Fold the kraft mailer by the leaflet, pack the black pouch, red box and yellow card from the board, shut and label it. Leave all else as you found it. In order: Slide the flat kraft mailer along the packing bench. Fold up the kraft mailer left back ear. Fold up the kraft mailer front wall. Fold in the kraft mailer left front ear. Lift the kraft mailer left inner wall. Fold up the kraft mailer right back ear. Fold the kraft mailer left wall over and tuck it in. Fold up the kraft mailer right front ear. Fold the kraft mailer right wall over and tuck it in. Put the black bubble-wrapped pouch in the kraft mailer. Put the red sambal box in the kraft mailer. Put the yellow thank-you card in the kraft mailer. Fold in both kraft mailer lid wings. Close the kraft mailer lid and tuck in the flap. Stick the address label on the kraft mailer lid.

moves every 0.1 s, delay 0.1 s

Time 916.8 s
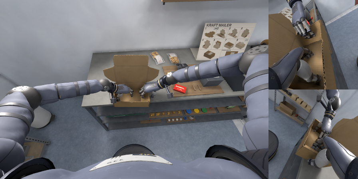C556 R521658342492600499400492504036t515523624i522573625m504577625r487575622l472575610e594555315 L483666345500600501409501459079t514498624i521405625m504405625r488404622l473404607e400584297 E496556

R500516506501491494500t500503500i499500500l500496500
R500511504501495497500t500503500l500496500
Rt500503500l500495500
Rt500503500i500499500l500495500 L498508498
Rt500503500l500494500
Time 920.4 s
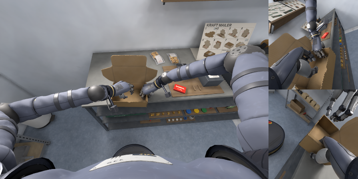C556 R521664344500600500400500491003t516545622i521564625m504563623r488561621l472564609e587558318 L490636332521595521425530440026t515472624i521433625m504429625r488430622l472428609e386588282 E496556

hold
L500500500500500500500
L501499499
L502499498501499498500
L506498492504495494500
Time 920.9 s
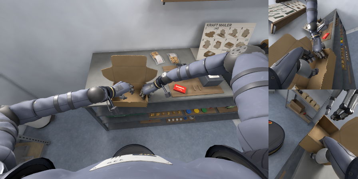C556 R521664344500600500400500491003t516545622i521564625m504563623r488561621l473562609e586558318 L490635332522595522426531440029t515475625i521431625m504431625r488430622l472428609e386589280 E496556

L510496485507491492500
L514496482509488491500
Rt501523488i499482494m500492496l500501500 L516499484510486492500
L518503488510485495500
L519506491510485497500
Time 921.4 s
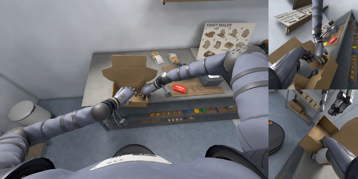C556 R521664344500600500400500491003t516545622i521564625m504562623r488561621l473562609e587558318 L497634325529587540445550433029t515475625i521431625m504431625r488430622l472428609e392607266 E496556

L520510494510485498500e540536470
L521512495509484500500e544532472
L522512495509484501500e547528472
L522512495510484501500e547522474
L521512496510484500500
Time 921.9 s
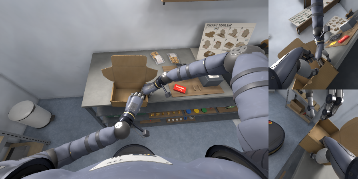C556 R521664344500600500400500491003t516545622i520563625m504562623r488561621l473563609e586558318 L508639323515577561466562430029t515475625i521431625m504431625r488430622l472428609e414626249 E496556

Rt500523489m501491496r500495498l500499500 L520511496509485500500
L514507497506491501500
hold
hold
hold
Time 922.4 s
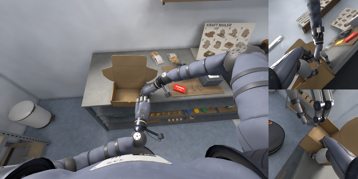C556 R521664344500600500400500491003t516544623i520563625m505562623r488560621l473562609e586558318 L514643322503570571478570432029t515475625i521431625m504431625r488430622l472428609e431631242 E496556

hold
L502508509
Rt500524488m500491495l500499500 L504516517
L502516515
L500514508500501499500
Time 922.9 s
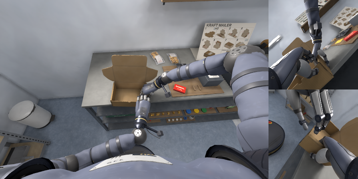C556 R521664344500600500400500491003t516544623i520563625m505562623r488560621l473561609e586558318 L515647327503570571478570432029t515475625i521431625m504431625r488430622l472428609e433631244 E496556

L500513502
L500511500
L500509500
L500508501i500505500
Li500506500
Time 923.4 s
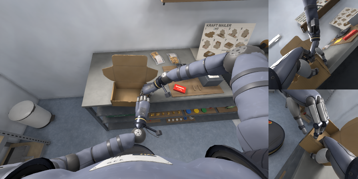C556 R521665345500600500400500491003t515544623i520563625m504562622r488560621l473561609e587558318 L516651328505569572478571433032t515475625i521426626m504431625r488430622l472428609e433631245 E496556

Li500508500
Li500509499
L500511502i500510499
L500515502i501511498
L500518502i501512498
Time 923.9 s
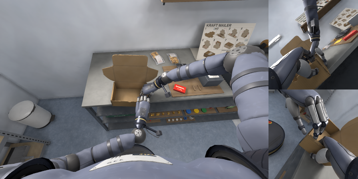C556 R521665345500600500400500491003t515544623i520563625m504562622r488560621l473561609e587558318 L516651328505568573478572434032t515476625i520426626m504431625r488430622l472428609e433631245 E496556

L499519503i501514498
L498518504i500517497
Rt502526487m500491495l500501500 Li500520497
Li500522496
Li500524496
Li499526495
